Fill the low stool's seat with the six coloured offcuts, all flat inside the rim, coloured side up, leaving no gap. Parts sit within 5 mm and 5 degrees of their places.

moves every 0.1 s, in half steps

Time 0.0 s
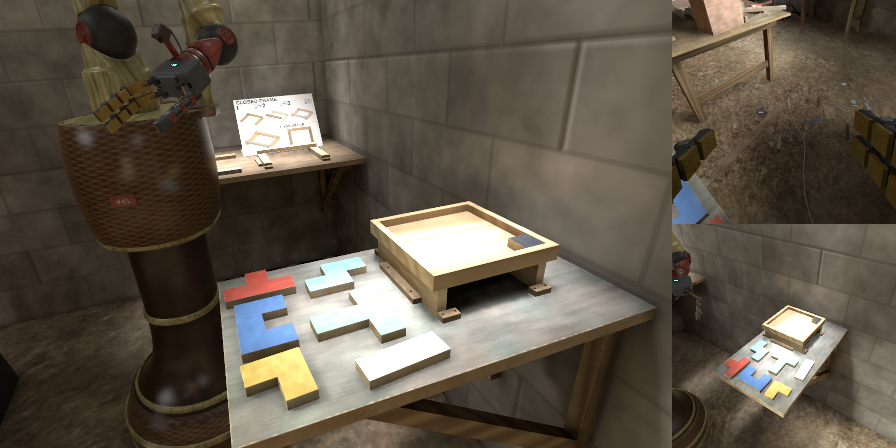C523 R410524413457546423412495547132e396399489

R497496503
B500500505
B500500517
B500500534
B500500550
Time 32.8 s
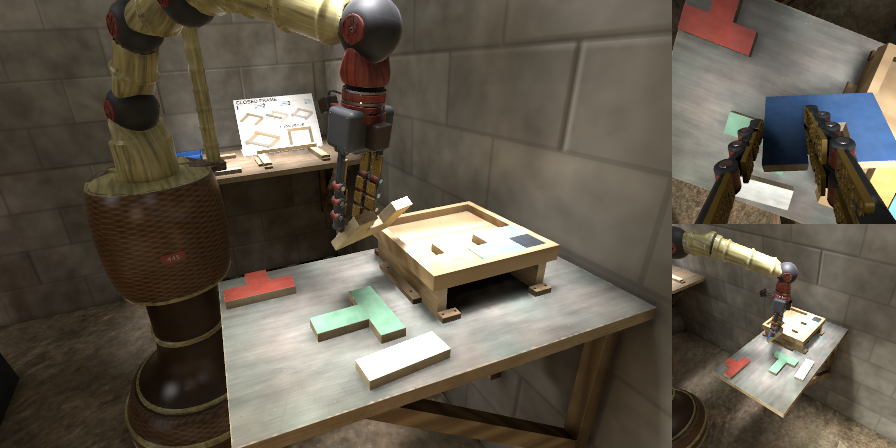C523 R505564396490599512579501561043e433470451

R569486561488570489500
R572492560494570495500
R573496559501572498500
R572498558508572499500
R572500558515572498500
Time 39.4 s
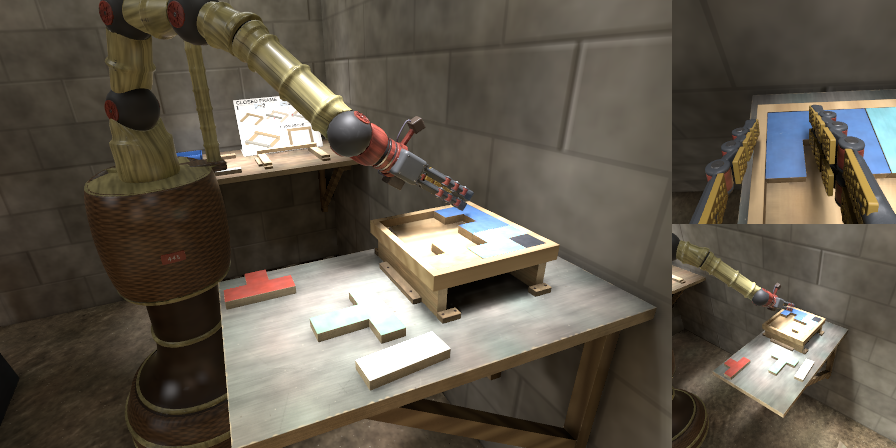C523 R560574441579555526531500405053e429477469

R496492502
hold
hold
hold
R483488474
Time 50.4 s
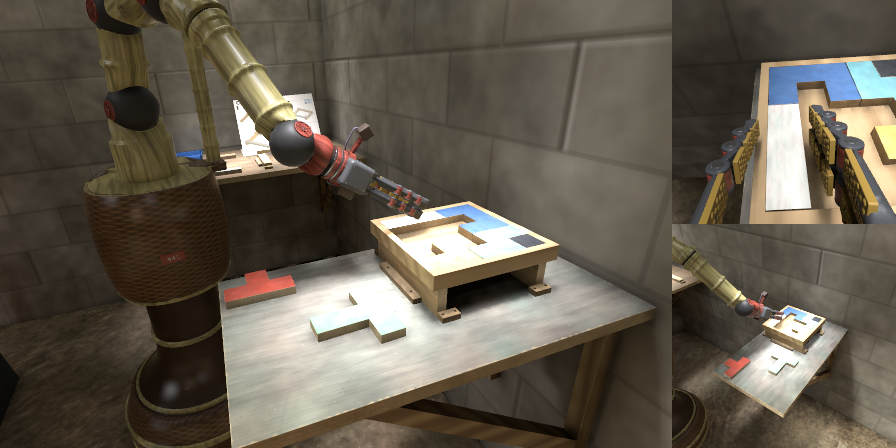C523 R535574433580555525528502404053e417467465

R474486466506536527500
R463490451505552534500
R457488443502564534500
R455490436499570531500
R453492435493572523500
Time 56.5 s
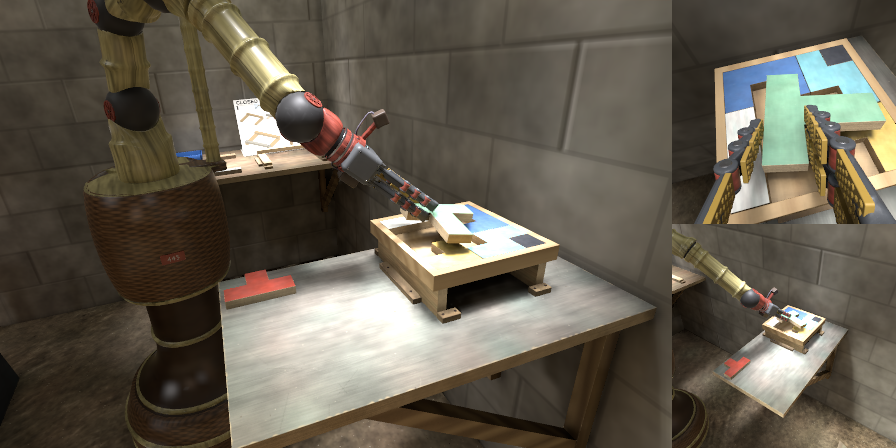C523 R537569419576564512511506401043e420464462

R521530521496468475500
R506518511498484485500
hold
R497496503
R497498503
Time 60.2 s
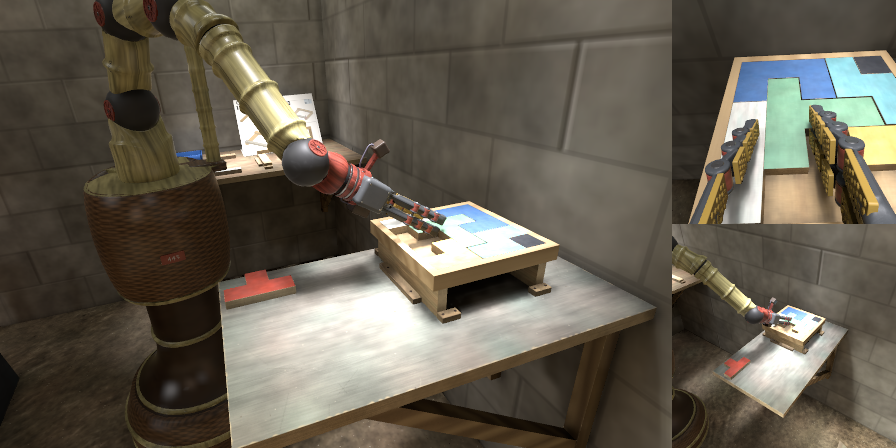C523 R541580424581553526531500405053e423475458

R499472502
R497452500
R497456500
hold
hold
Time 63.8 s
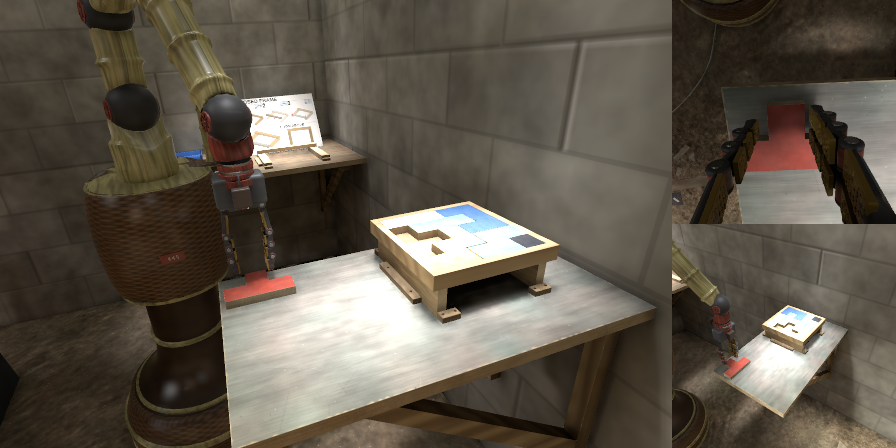C523 R453594415500600501595499531053e401450469

R500524506
R500528506
R502518501
hold
R497500500
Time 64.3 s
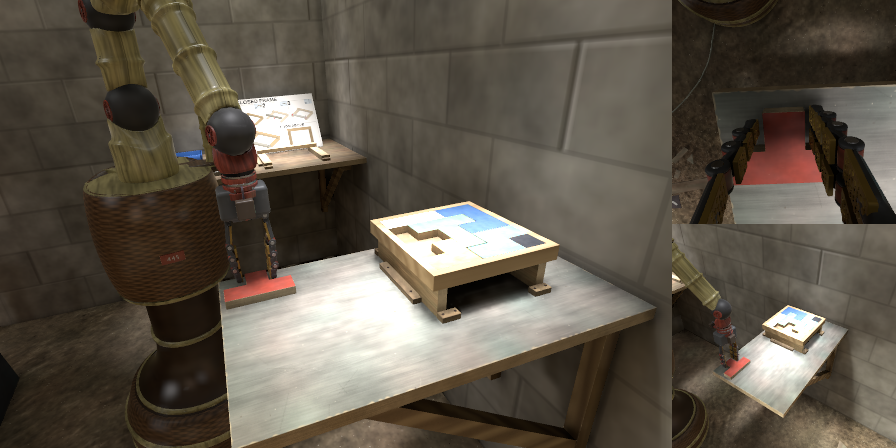C523 R453599416500600501595500531053e403453467

hold
Re495516509
R499496502
hold
R499496502500498500480
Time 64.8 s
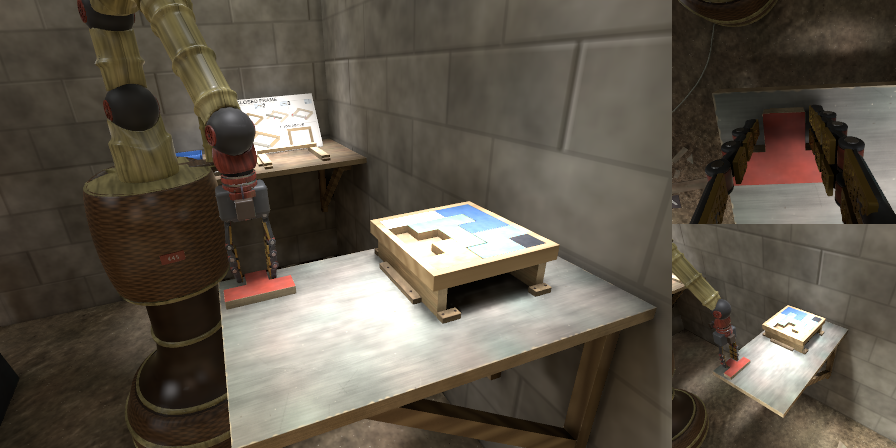C523 R453599416500600501595500531053e403454467

hold
R497496500
hold
hold
hold
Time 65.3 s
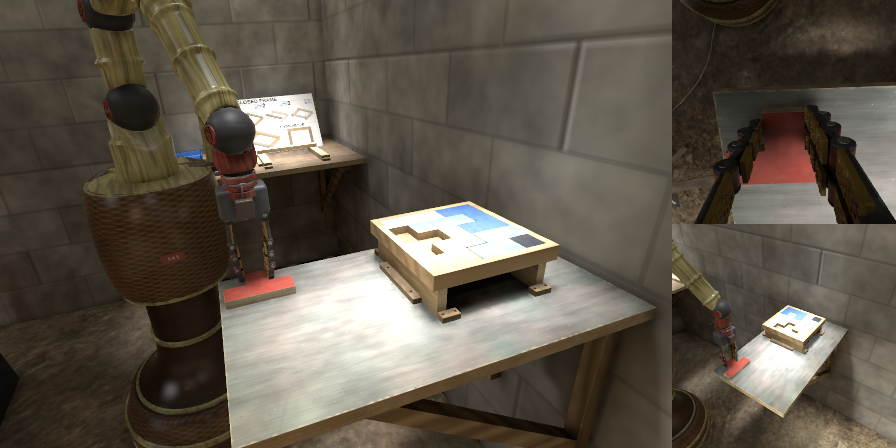C523 R453599416500600501595500532044e403454467

hold
hold
R500492500500502500500
R510468501500506500500
R527438500500514500500
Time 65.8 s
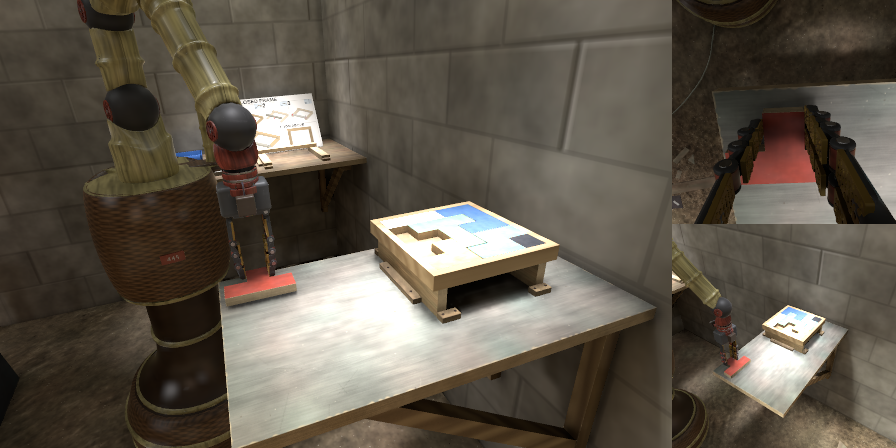C523 R455596415500600501596500529043e403453468

R557420499500528500500
R584420499500544500500
R605432496500552500500
R613444495500556500500
R615456497498558499500
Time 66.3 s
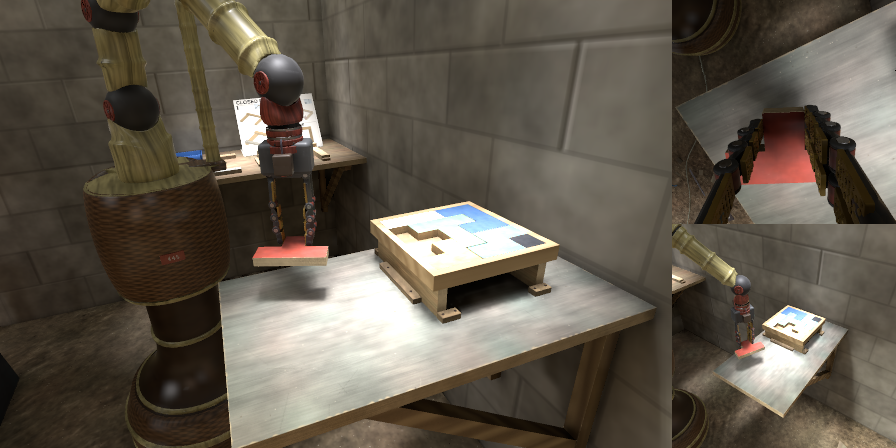C523 R476580415499600501600501493043e410450469

R616462498500558497500
R616468498500558497500
R617474497500560497500
R617480497498560499500
R619484498498560499500
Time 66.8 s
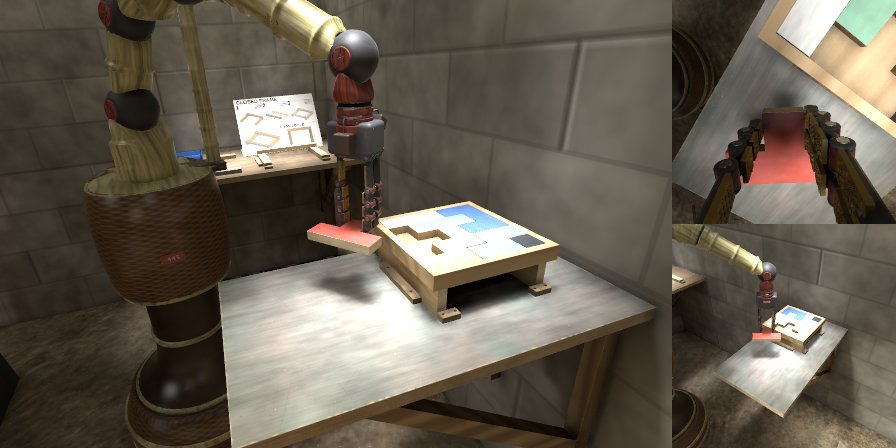C523 R510573414498600501579502439043e428459466

R619486498498560496500
R617490497498560496500
R613494498498558496500
R606502497498554499500
R584510499498542499500
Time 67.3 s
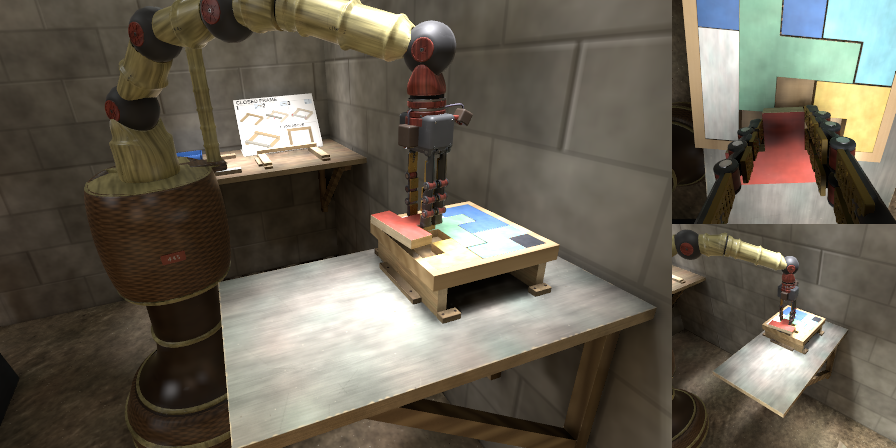C523 R537572414498600501543502410043e448477462

R554514499500530497500
R523508501498516496500
R503496500
hold
Re511544494
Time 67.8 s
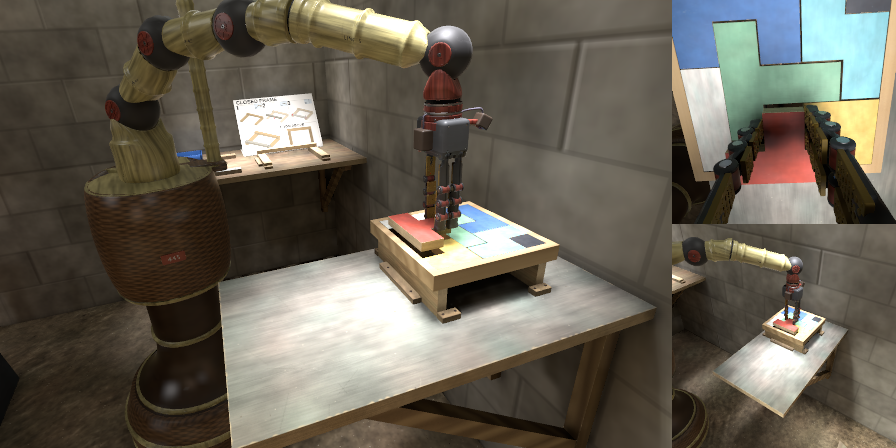C523 R545574413500600500530500405043e453484461

hold
hold
R499502502
R497508503500498500500
R496508502
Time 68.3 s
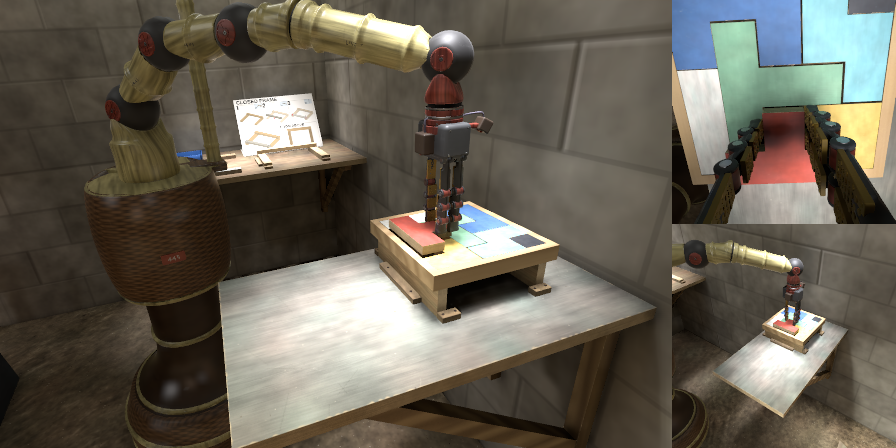C523 R545576413500600501531501405043e453487461

R496504502
R496504502
R496508502
hold
hold
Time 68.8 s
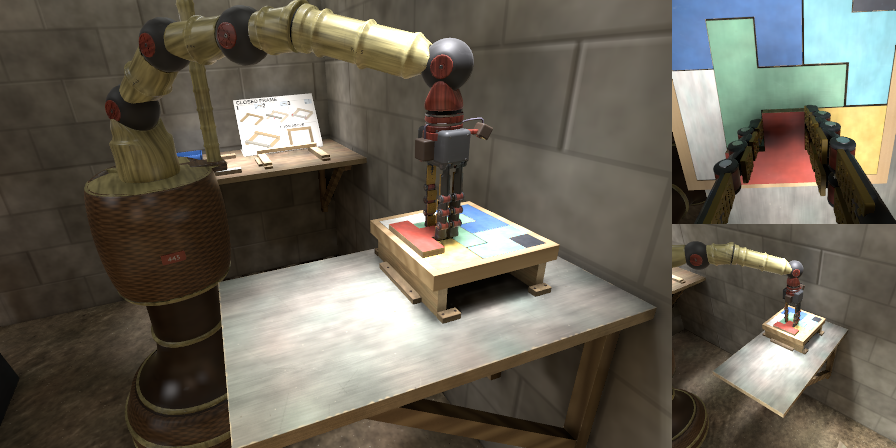C523 R545578413499600501531501405043e453488461

hold
hold
R495500503
R495504503
R496506502
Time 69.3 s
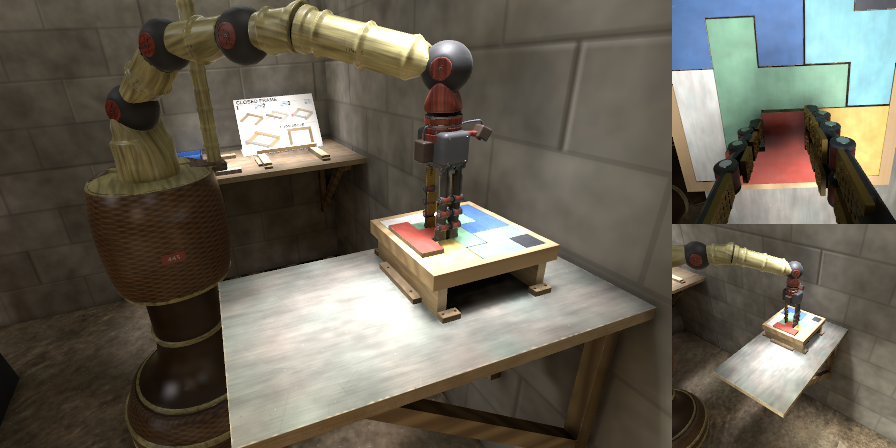C523 R545579413500600501531501405043e453488461

R496504502
hold
hold
hold
R496498502500500500510
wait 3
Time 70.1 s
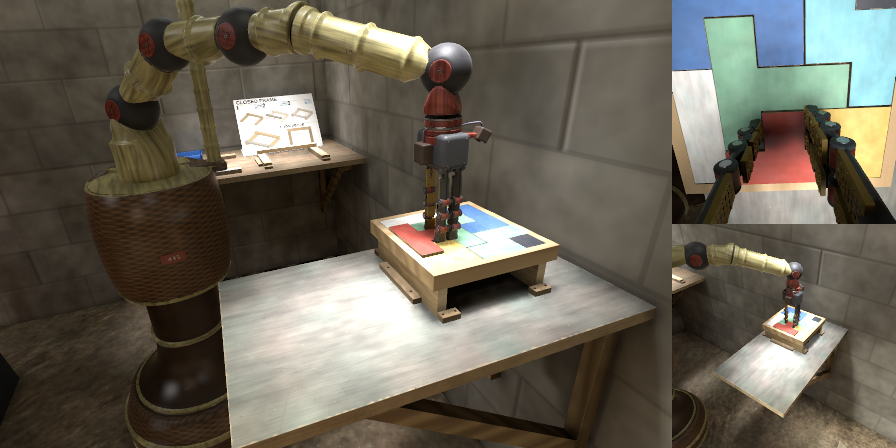C523 R545580413500600501531501405043e453489461

hold
hold
R497490500
R496456502
R496416502
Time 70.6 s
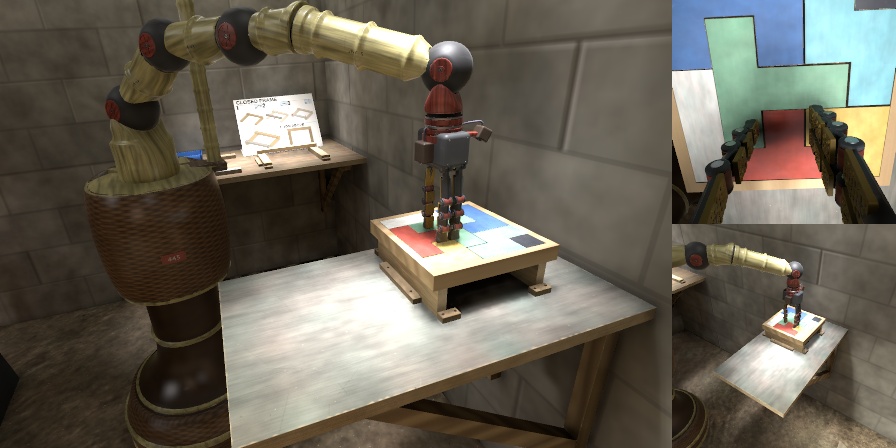C523 R545578413499600501531501405053e453488461

R496390502
R493392502
R496396502
R497402500
R497436500
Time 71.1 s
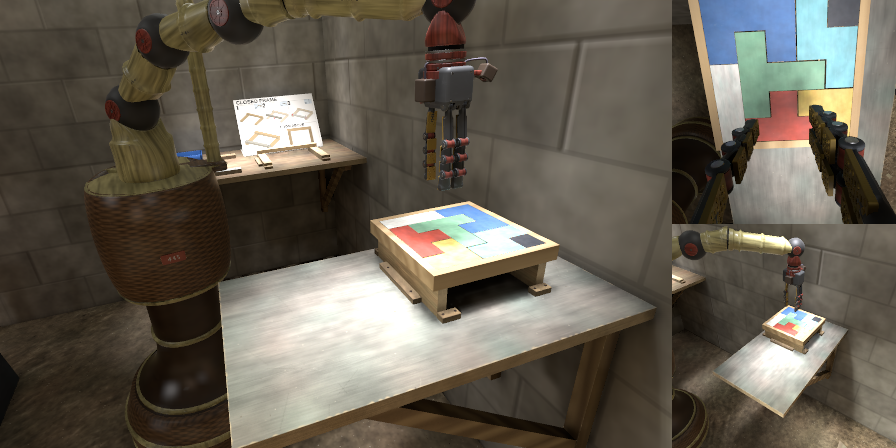C523 R545552413500600501531501405053e451478462

R496474502
hold
hold
hold
hold
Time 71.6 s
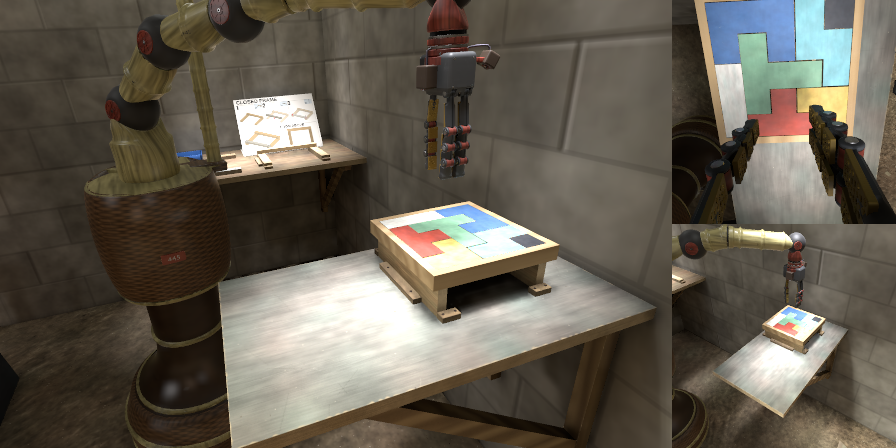C523 R545549413500600501531501405053e452478462

R493496502
hold
R495498503
hold
R495496503
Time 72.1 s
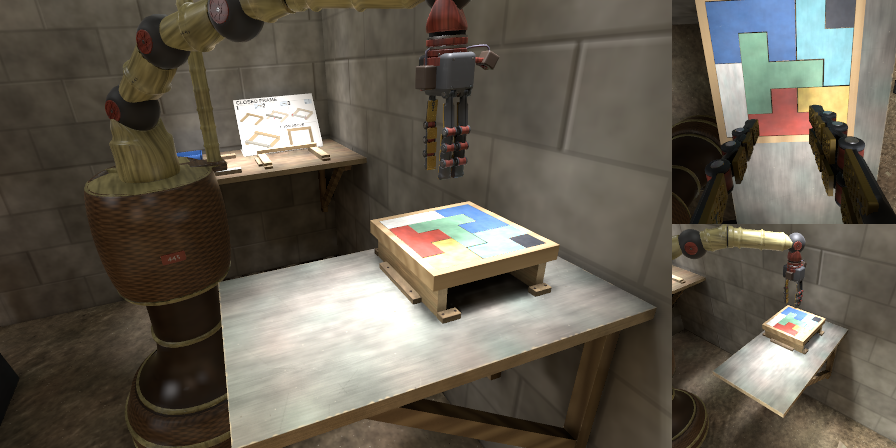C523 R545549413499600501531501405053e451477462

hold
hold
hold
hold
hold
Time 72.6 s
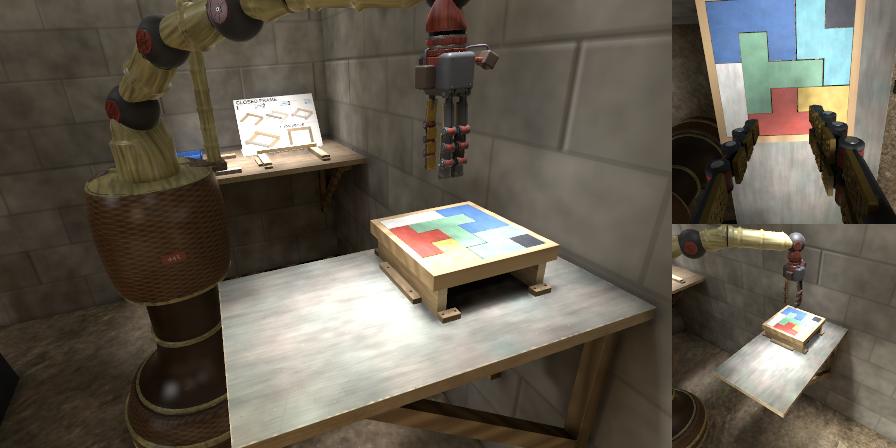C523 R545549413500600501531501405053e451477462

hold
hold
hold
hold
hold
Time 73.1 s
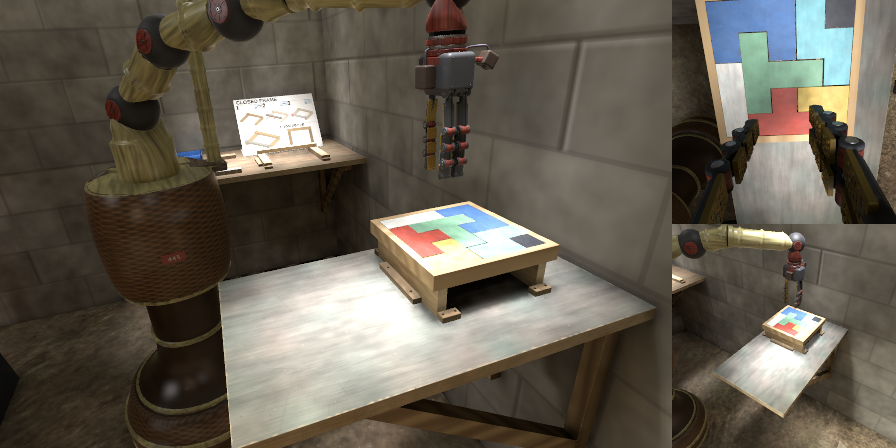C523 R545549413500600501531501405053e451477462

done
